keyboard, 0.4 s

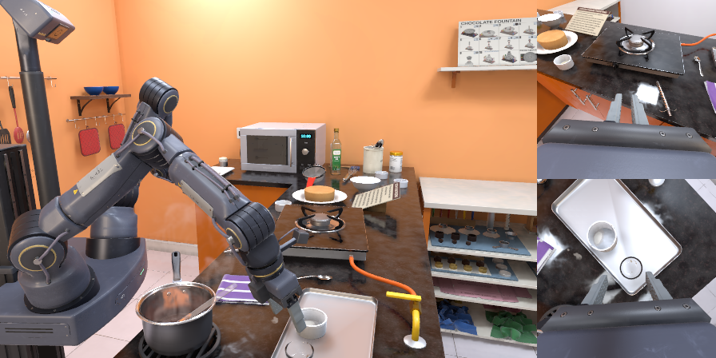R 32 455 704, 31 93 20, 57 -1 -82, 67. L -201 406 1399, 84 54 7, 3 7 -100, 16. Base. Camera 1430, 0 24 97, 100 1 0

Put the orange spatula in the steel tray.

R> a38 r57 w7 e16 l3
